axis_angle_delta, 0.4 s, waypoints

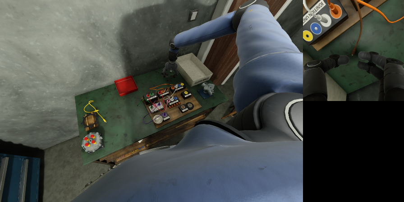R 790 -517 893, 1 0 -100, 58 82 1, 22, tips 0 -23 158, 15 22 160, -15 21 160. Base. Head -24 58. Camera 122 -37 1743, 48 -21 -85, -40 -92 0

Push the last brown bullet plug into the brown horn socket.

position: -0.6 0.5 -3.7; rotation: 0.59 0.66 -0.46 24.3; gripper: 2.1; thumb: 0.0 0.0 0.0; index: 0.0 0.0 0.0; middle: 0.0 0.0 0.0
base: 0.0 0.0 0.0
